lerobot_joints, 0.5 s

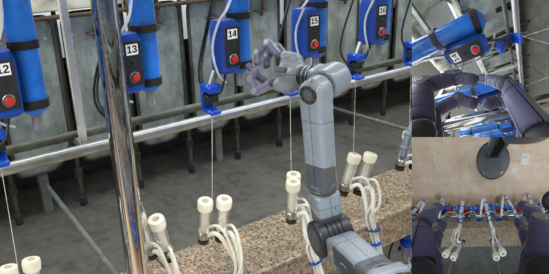R joints 12 137 23 105 -34 105 118, 379 -233 1539, 0 0 -100, 0 100 0, 151, tips 22 -87 176, 22 87 176, -22 87 176, -22 -87 176. L joints 79 -17 4 106 151 89 148, 687 180 1808, 97 23 3, -6 39 -92, 0, tips 1 0 176, 22 -14 130, -22 -13 130, -22 13 130. Torso joints 795. Camera -464 1014 2112, 81 -47 -34, -52 -85 -6
{"right_j1.pos": 11.9, "right_j2.pos": 137.0, "right_j3.pos": 22.8, "right_j4.pos": 104.8, "right_j5.pos": -33.6, "right_j6.pos": 104.5, "right_j7.pos": 117.6, "right_grip.pos": 100, "right_thumb_x.pos": 22.1, "right_thumb_y.pos": -87.4, "right_thumb_z.pos": 176.0, "right_index_x.pos": 22.1, "right_index_y.pos": 87.2, "right_index_z.pos": 176.1, "right_middle_x.pos": -22.1, "right_middle_y.pos": 87.2, "right_middle_z.pos": 176.1, "right_ring_x.pos": -22.1, "right_ring_y.pos": -87.2, "right_ring_z.pos": 176.1, "left_j1.pos": 78.5, "left_j2.pos": -17.5, "left_j3.pos": 4.0, "left_j4.pos": 106.3, "left_j5.pos": 150.9, "left_j6.pos": 89.4, "left_j7.pos": 147.8, "left_grip.pos": 0, "left_thumb_x.pos": 0.6, "left_thumb_y.pos": 0.4, "left_thumb_z.pos": 175.9, "left_index_x.pos": 22.1, "left_index_y.pos": -13.8, "left_index_z.pos": 130.2, "left_middle_x.pos": -22.1, "left_middle_y.pos": -13.1, "left_middle_z.pos": 129.7, "left_ring_x.pos": -22.1, "left_ring_y.pos": 13.1, "left_ring_z.pos": 129.8, "t1.pos": 795.0}

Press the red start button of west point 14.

{"right_j1.pos": 12.0, "right_j2.pos": 136.9, "right_j3.pos": 22.7, "right_j4.pos": 104.7, "right_j5.pos": -33.6, "right_j6.pos": 104.6, "right_j7.pos": 117.6, "right_grip.pos": 100, "right_thumb_x.pos": 22.1, "right_thumb_y.pos": -87.4, "right_thumb_z.pos": 176.0, "right_index_x.pos": 22.1, "right_index_y.pos": 87.2, "right_index_z.pos": 176.1, "right_middle_x.pos": -22.1, "right_middle_y.pos": 87.2, "right_middle_z.pos": 176.1, "right_ring_x.pos": -22.1, "right_ring_y.pos": -87.2, "right_ring_z.pos": 176.1, "left_j1.pos": 78.4, "left_j2.pos": -18.1, "left_j3.pos": 2.6, "left_j4.pos": 104.7, "left_j5.pos": 151.5, "left_j6.pos": 88.2, "left_j7.pos": 148.1, "left_grip.pos": 0, "left_thumb_x.pos": 0.6, "left_thumb_y.pos": 0.4, "left_thumb_z.pos": 175.9, "left_index_x.pos": 22.1, "left_index_y.pos": -13.6, "left_index_z.pos": 130.0, "left_middle_x.pos": -22.1, "left_middle_y.pos": -13.6, "left_middle_z.pos": 129.7, "left_ring_x.pos": -22.1, "left_ring_y.pos": 13.6, "left_ring_z.pos": 129.8, "t1.pos": 794.6}
